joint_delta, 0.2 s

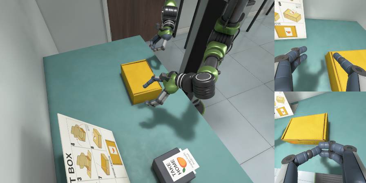R joints -59 -41 126 -2 -19 131, 293 -3 133, 70 20 -68, 10 -98 -18, 0, tips 0 -6 129, 12 4 130, -12 4 130. L joints 39 -11 110 67 -106 34, 467 284 157, 74 -27 -62, -27 -96 10, 70, tips 0 44 146, 12 -43 147, -12 -43 147. Torso joints 685. Base. Camera 689 656 714, -26 -56 -78, -92 40 2

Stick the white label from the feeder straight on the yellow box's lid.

R500500500499500501501t500501499i500499500m500499499 L608500498403526229479t500488500i500512500m500512500 B500500500
